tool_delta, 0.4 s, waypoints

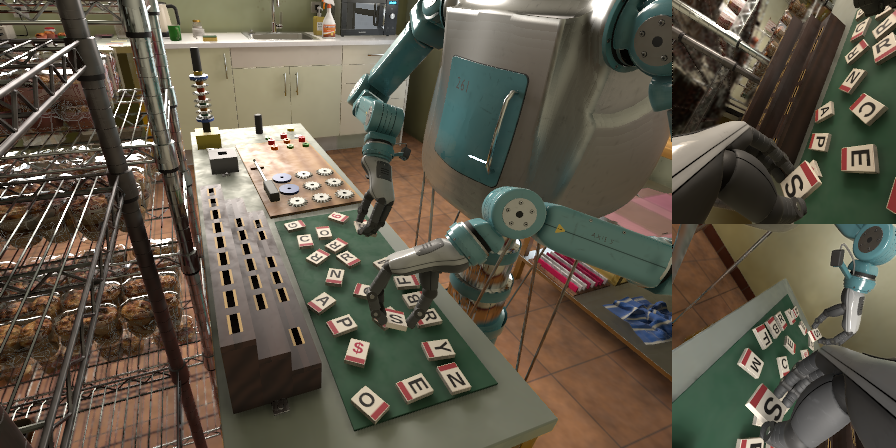R 70 427 678, -37 93 -6, 22 2 -98, 29, tips 15 23 124, 21 67 125, 4 66 126. L 103 423 416, -20 94 -27, 98 17 -11, 28, tips 14 -24 125, 21 -67 126, 4 -67 125. Base. Camera 501, 1 53 85, 100 -3 0

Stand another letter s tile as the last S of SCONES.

R419501502512450510485t500504499i500498499m500498500 L499451472527469528485t500495499i500503500m500501500 B500500500
